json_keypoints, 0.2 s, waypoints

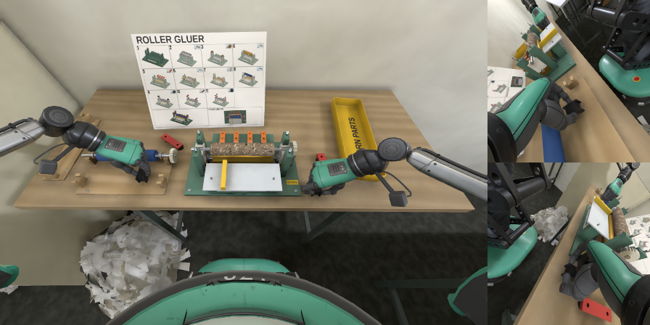R 347 -215 793, 0 1 -100, 1 100 1, 11, tips 18 28 106, 17 65 108, 6 44 66, -10 41 59, -21 41 53. L 404 314 814, 0 1 -100, 0 100 1, 11, tips 15 -28 124, 15 -64 125, 7 -45 62, -10 -43 56, -22 -41 51. Base. Head 0 50. Camera 121 0 1300, 55 0 -83, 0 -100 0
{"right": {"points": [347.1, -215.6, 913.4, 347.4, -230.7, 793.4, 347.6, -199.3, 793.5], "thumb": [18.0, 28.0, 106.5], "index": [17.4, 65.0, 108.2], "middle": [6.5, 43.6, 66.0], "ring": [-10.2, 41.1, 59.0], "little": [-21.3, 41.0, 53.1]}, "left": {"points": [404.0, 313.0, 934.2, 404.4, 329.5, 814.3, 404.2, 298.2, 814.1], "thumb": [15.1, -28.2, 124.2], "index": [15.3, -64.2, 125.2], "middle": [6.6, -44.9, 62.3], "ring": [-10.3, -42.9, 55.8], "little": [-21.8, -41.5, 51.2]}, "base": [0.0, 0.0, 0.000], "head": [0.002, 0.878]}

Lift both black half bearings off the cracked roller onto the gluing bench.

{"right": {"points": [347.2, -215.6, 914.1, 347.5, -229.7, 794.1, 347.7, -200.3, 794.2], "thumb": [18.0, 29.0, 106.5], "index": [17.4, 64.0, 108.2], "middle": [6.5, 43.6, 67.0], "ring": [-10.5, 41.3, 58.9], "little": [-21.3, 41.0, 54.1]}, "left": {"points": [404.1, 313.0, 934.9, 404.5, 323.9, 814.9, 404.4, 303.9, 814.8], "thumb": [15.1, -31.2, 123.2], "index": [15.3, -61.2, 124.2], "ring": [-10.5, -43.3, 55.6], "little": [-21.2, -40.8, 51.9]}, "base": [-0.1, 0.0, 0.000]}
